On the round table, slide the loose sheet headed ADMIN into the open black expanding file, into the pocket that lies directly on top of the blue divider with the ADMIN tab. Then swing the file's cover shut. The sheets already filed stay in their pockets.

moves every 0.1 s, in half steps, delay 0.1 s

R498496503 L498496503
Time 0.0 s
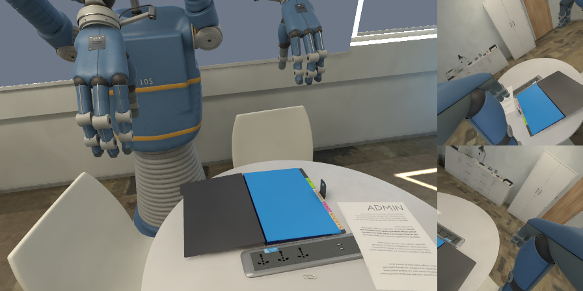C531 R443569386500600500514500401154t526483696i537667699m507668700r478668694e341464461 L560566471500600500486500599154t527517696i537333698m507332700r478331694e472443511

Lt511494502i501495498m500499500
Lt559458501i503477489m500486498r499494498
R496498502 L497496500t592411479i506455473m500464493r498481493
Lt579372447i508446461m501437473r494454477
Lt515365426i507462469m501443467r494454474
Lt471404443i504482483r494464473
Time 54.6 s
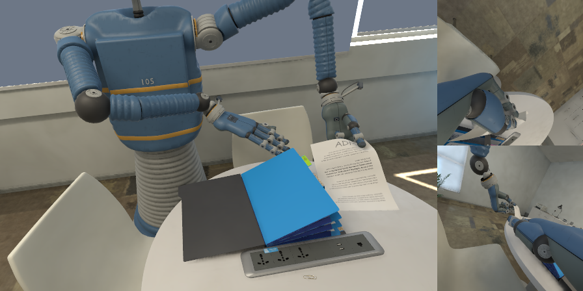C531 R530658490530595501581475446046t592665619i547729654m508745663r469731656e392577447 L624633455503501400489401498000t526438699i542419700m511417701r481432590e586496544

L463412486495498489500e458436455
Rr499503496 L464406484494498491500e451434448
Rr499503495 L467396481491498491500e448434456
Rr499503494 L470388476489500492500e446434466
Rr499504493 L470380473487500493500e437436460
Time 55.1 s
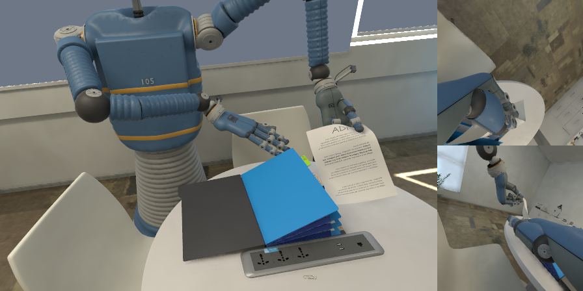C531 R530658490530595501580475446046t592665619i547729654m508745663r469729659e392577447 L617614451506499400482402500000t526438699i542420700m511417701r481432590e573478534

Rr499505492 L473376473485502494500e436438466
Rr499505491 L473376473485502494500e428440456
Rr499505490 L473376473485502494500e429444462
Rr499503492 L473376473486502492500e420448450
Rr499503493 L471378472486502492500e419452452
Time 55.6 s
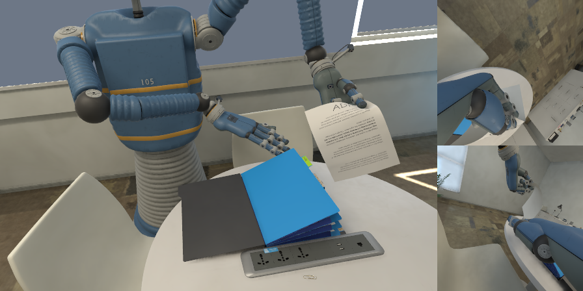C531 R530658490530595501580475446046t592665619i547729654m508745663r469731653e392577447 L612589446506491401477403508000t526438699i542420700m511417701r481432590e555462525

Rr499502497 L463388466487502493500e426458466
Rr499501499 L454402462486502495500e437462485
Rr499501501 L439426454
L424446448
Rr499501501 L413464440
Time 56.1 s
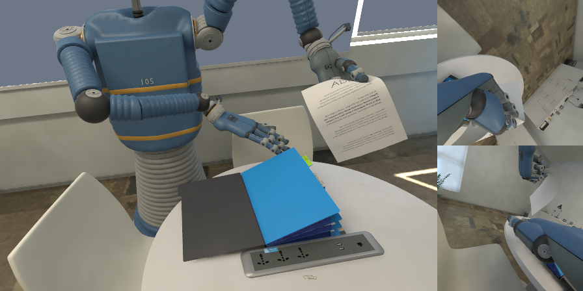C531 R529658490530595501580475446046t592665619i547729654m508745663r470732651e392578447 L603568438505484401474405514000t526438699i542420700m511417701r481432590e537451521

Rr499500501 L405474437
L403478436498500499500
Rr498501499 L404480439
Rr498501499 L412486447500502500500e438496456
L425500461503502502500e452502461
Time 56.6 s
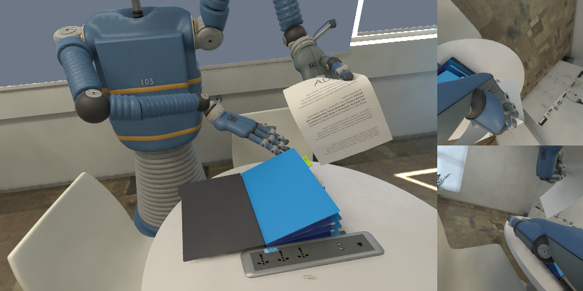C531 R530658490530595501580475446046t592665619i547729654m508745663r470732654e392577447 L584563424506482402473405515000t526438699i542420700m511417701r481432590e521447514

Rr498499501 L448520483508504503500
Rr499499502 L472540505510504503500
L491558523512504504500
L501568533514502505500
Rr498502498 L505570538515502506500
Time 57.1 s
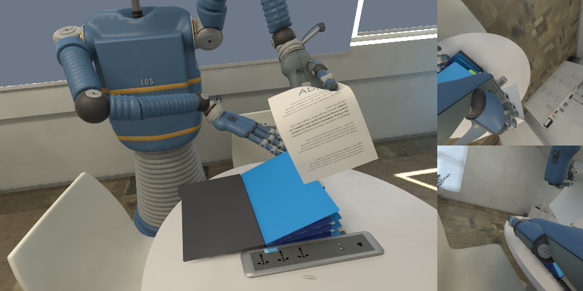C531 R530658490531595501580475446046t592665619i547729654m508745663r470730657e392577447 L576571422505489401475404510000t526438699i542420700m511417701r481432590e520449508

L505568538515502506500
Rr498502497 L508568537514502505500
L512566538512502504500
L520564541510502503500
Rr499502497 L526560543508504503500
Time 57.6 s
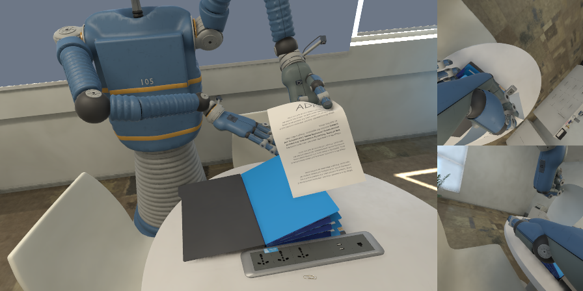C531 R529658490531595501580474446046t592665619i547729654m508745663r469730656e392577447 L578587430504498400479402501000t526438699i542420700m511417701r481432590e529456505

L527558544506504502500
L527558544505504503500
Rr499501499 L527558544505504503500
Rr499501500 L529556543505504503500e576550507
L530556544504504501500e575550512
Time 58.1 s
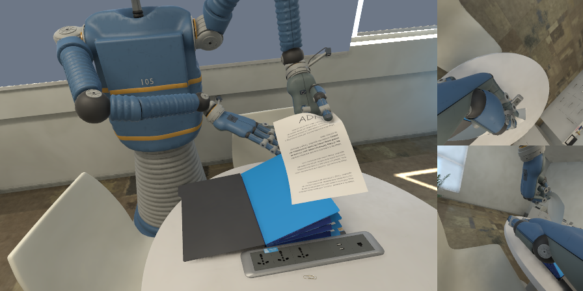C531 R530658490531595501580474446046t592665619i547729654m508745663r469731655e392578447 L584600439500502400481402498000t526438699i542420700m511417701r481432590e544465505

Rr499502499 L530556541504504501500
L533554536503504502500
L536550528503504502500
Rr499499501 L539544521502504504500
Rr499498501 L541542515500504503500
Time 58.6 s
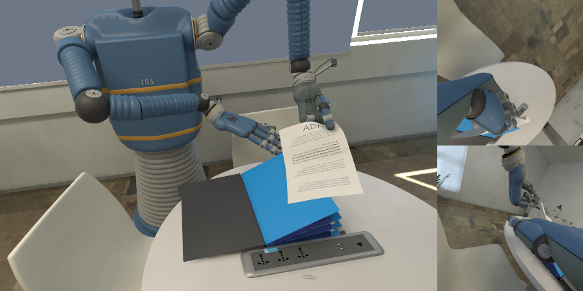C531 R530658490531595501580474446046t592665619i547729654m508745663r470732656e392578447 L591613446496504400483402497000t526438699i542420700m511417701r481432590e558475508

L542540513500504503500
Rr498502496 L542540513500504503500
Rr498505494 L542540513500502503500
L541538512
L540534509500500500500e534552500
